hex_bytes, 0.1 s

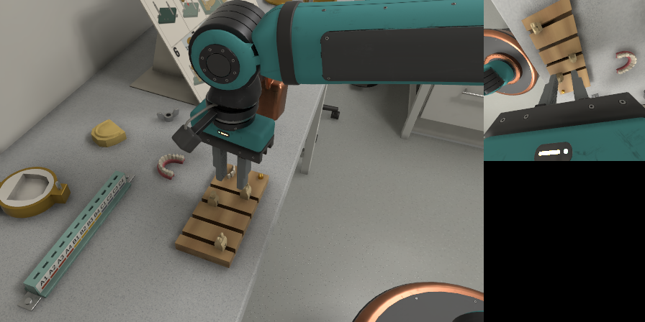R -4 445 421, 0 100 1, -88 0 47, 27. Camera 522, 2 70 71, 100 -3 0

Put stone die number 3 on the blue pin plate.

9097BE80A7FE80179BC1D
